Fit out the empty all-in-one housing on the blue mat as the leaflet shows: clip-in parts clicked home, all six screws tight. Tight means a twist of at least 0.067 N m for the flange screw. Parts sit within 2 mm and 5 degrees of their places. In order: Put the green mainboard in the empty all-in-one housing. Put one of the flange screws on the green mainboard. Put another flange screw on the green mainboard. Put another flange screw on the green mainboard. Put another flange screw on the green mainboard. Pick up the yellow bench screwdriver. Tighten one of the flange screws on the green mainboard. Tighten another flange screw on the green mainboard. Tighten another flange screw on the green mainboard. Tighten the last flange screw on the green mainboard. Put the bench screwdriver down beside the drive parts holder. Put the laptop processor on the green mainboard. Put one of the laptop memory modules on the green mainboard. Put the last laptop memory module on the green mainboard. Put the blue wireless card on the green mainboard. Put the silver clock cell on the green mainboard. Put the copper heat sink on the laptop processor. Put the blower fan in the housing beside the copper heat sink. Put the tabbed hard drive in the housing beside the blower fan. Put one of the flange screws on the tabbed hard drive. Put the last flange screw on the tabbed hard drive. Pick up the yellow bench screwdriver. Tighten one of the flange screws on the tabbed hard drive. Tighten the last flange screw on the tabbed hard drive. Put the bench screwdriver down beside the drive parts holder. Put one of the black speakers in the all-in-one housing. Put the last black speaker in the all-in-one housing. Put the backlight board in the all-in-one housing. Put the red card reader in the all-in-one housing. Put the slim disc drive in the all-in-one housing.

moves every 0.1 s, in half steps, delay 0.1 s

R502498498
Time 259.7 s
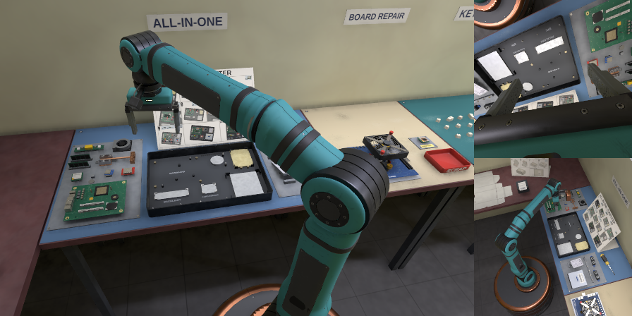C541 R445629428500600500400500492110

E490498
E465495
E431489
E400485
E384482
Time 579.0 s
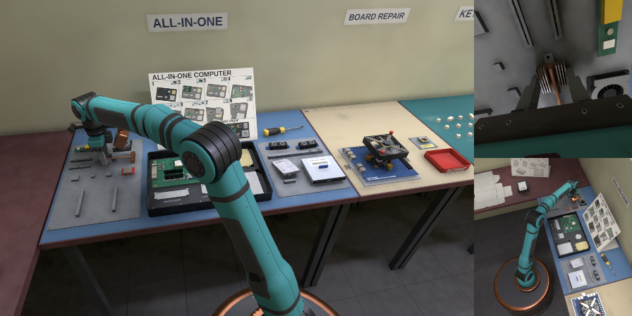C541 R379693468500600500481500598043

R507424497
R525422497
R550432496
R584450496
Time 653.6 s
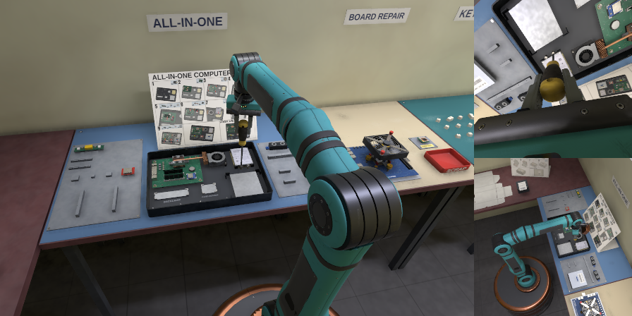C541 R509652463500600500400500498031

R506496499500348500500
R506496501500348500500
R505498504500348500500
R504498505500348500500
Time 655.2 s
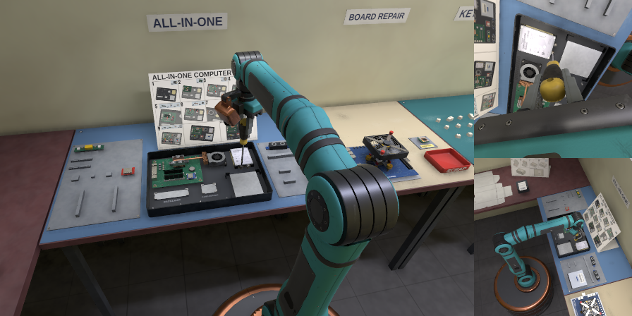C541 R510652465500600499568499426031

R501514496501546501500
R503508494500590500500
R502504494500626500500
R503504492500644500500
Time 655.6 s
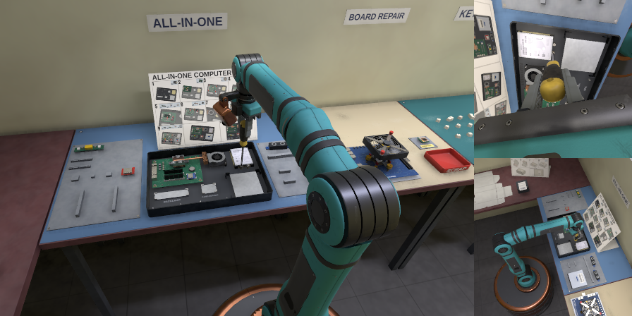C541 R510654464500600500546500411031

R501504492500650500500
R499504492500650500500
R498504492500648500500
R496504493500648500500
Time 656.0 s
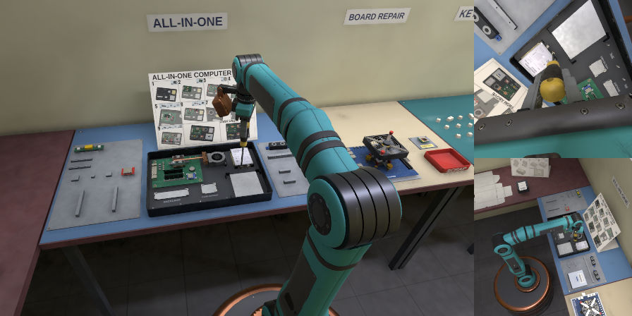C541 R510654463500600500468500405031

R495504494500648500500
R494504495500648500500
R494504495500648500500
R495504497500648500500
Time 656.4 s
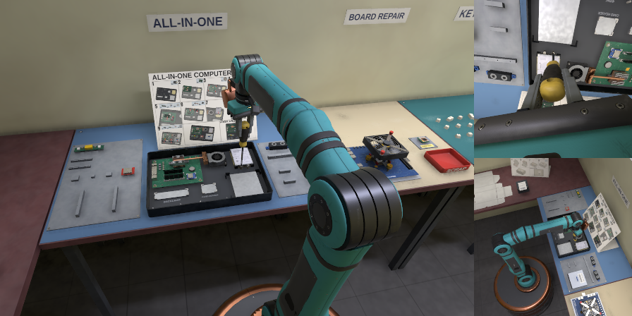C541 R510654463500600500410500457031

R494504498500648500500
R494504499500648500500
R494504500500648500500
R494504501500648500500
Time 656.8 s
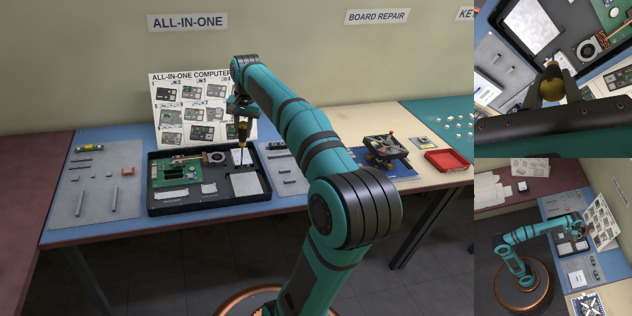C541 R509654463500600500406500534031

R495504504500650500500
R496504505500652500500
R498504506500654500500
R500504504500656500500
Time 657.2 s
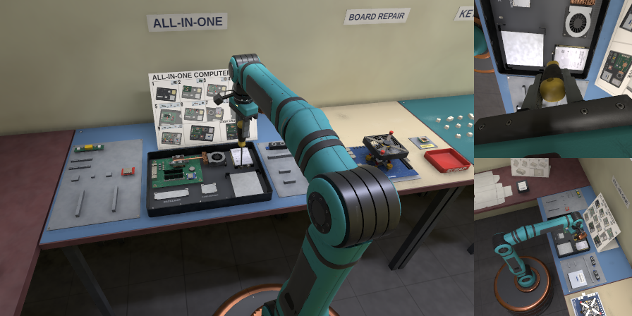C541 R508654464500600500460500592031

R501504504500656500500
R504504504502654500500
R504504504500654500500
R503500503500632500500
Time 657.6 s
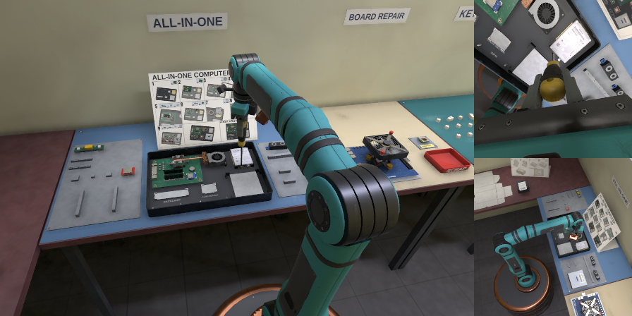C541 R508654464500600500541500591031

R504490502
R500486500500520500500
R500486497500448500500
R497492495502396501500
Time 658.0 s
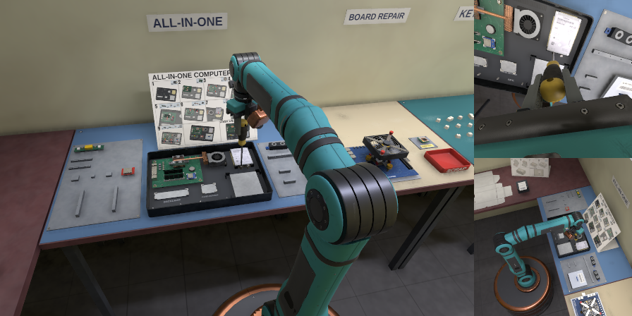C541 R508653465500600500574500567031

R499496493500366500500
R497498492500354500500
R500498491500350500500
R500498492500350500500
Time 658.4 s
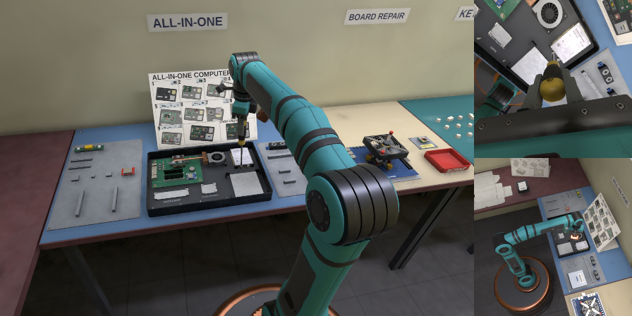C541 R508653464500600500514500599031

R502496492502350502500
R503496492502348500500
R506496491502348501500
R507498493500348500500
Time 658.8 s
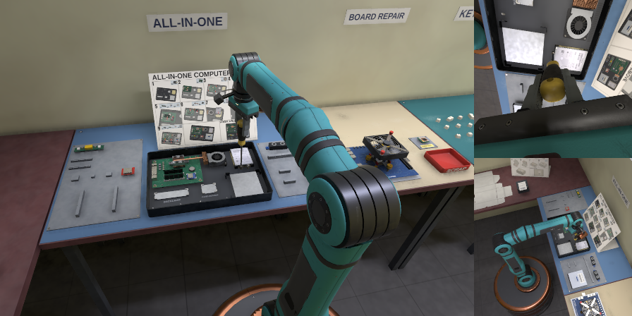C541 R508653463500600500437500577031

R506498494500348500500
R507498496500348500500
R507496497501348502500
R508496499500348502500
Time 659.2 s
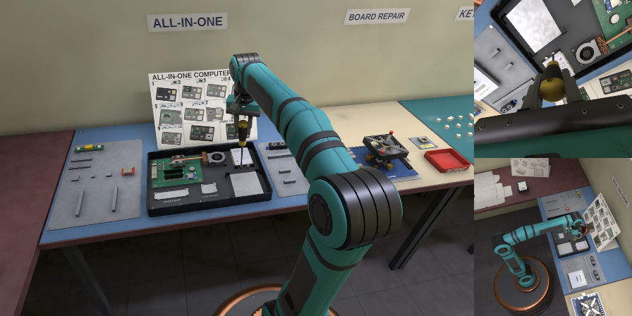C541 R509653463500600500400500506031

R508496500500348502500
R506498501500348500500
R505498503500348500500
R503498502500348500500
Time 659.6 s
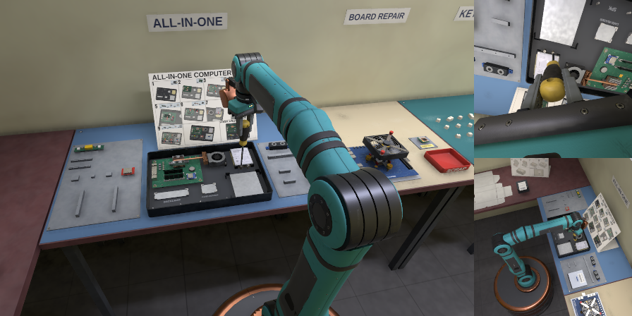C541 R510653463500600500428500430031

R503496503500348500500
R502496504500348500500
R501496504500348500500
R500498504500348500500
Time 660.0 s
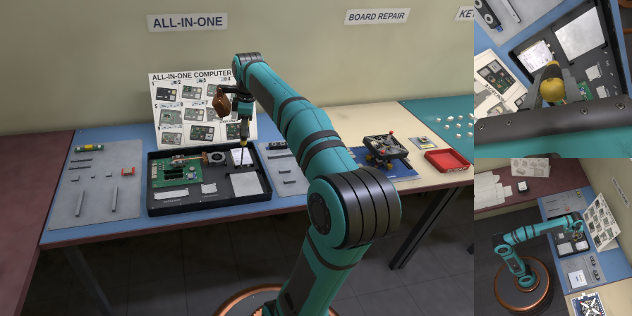C541 R510653464500600500503500400031

R499500504500366500500
R499508502500408500500
R500512500498468499500
R502510497498540499500
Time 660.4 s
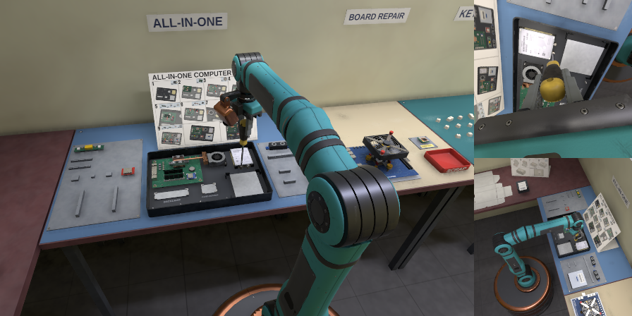C541 R510653465500600500564500423031

R502504494500596500500
R503504492500632500500
R502504492500646500500
R501504492500650500500
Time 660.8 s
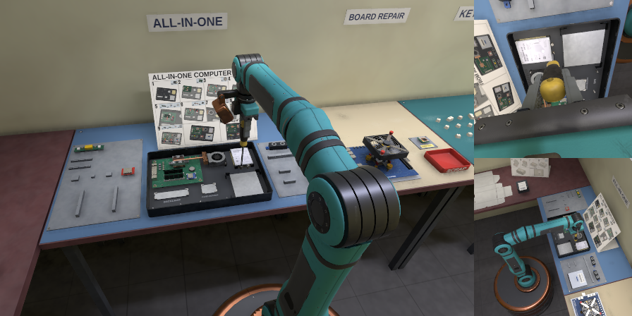C541 R510654464500600500522500402031

R499504492500650500500
R497504492500650500500
R496504493500650500500
R495504494500648500500
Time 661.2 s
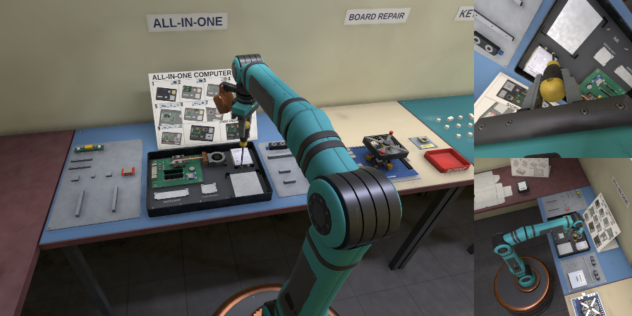C541 R510654463500600500445500417031

R495504494500648500500
R494504495500648500500
R493504496500648500500
R492504498500648500500
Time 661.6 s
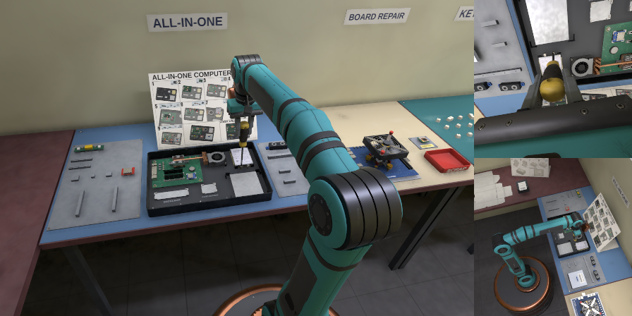C541 R509654463500600500402500481031

R494504499500648500500
R494504501500650500500
R494504502500652500500
R495504503500652500500
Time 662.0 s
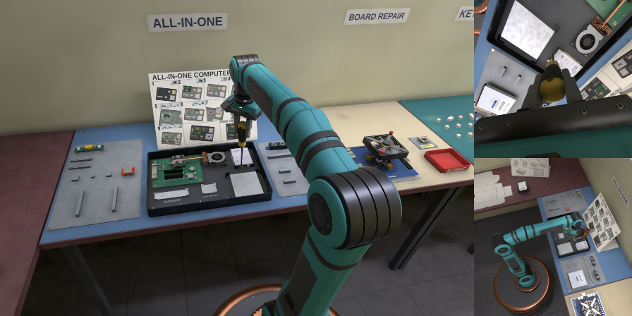C541 R508654463500600500418500557031

R498504504500654500500
R499504504500654500500
R500504504500656500500
R501504504500656500500
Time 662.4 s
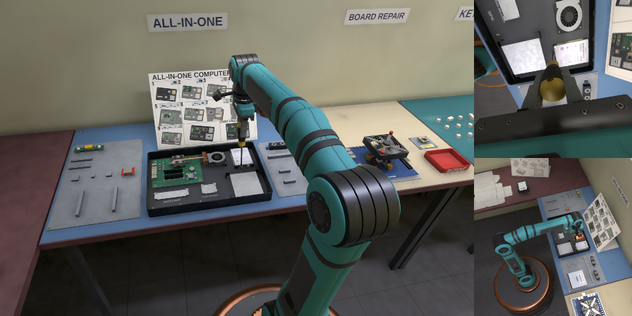C541 R508654464500600500486500599031

R504504504500656500500
R505504505500654500500
R503504503500622500500
R503504501500578500500
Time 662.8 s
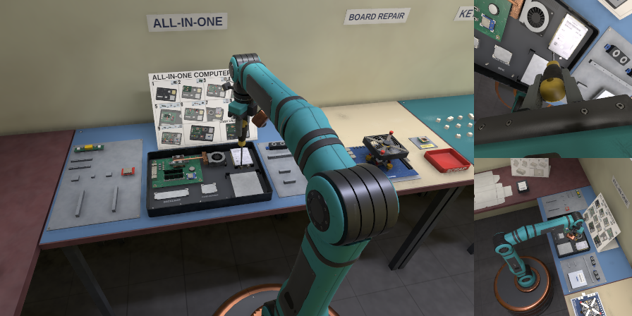C541 R508654465500600500564500577031

hold
hold
hold
hold
